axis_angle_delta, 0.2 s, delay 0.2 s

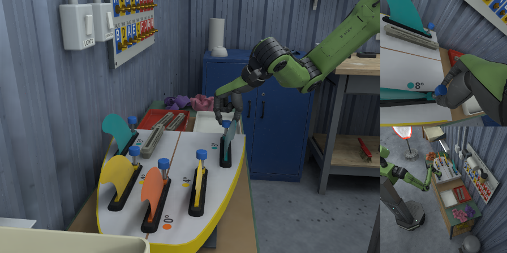R 442 -432 156, 0 0 -100, 20 -98 0, 11, tips 15 28 124, 15 64 125, 7 44 70, -10 42 62. Base. Camera 1127 137 485, -64 -67 -36, -73 69 1

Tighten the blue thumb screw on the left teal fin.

position: 0.0 0.0 0.1; rotation: 0.95 -0.26 -0.16 0.1; gripper: 1.7; thumb: 0.1 -0.4 0.0; index: 0.0 0.5 0.0; middle: 0.0 0.0 0.1; ring: 0.0 -0.1 0.1
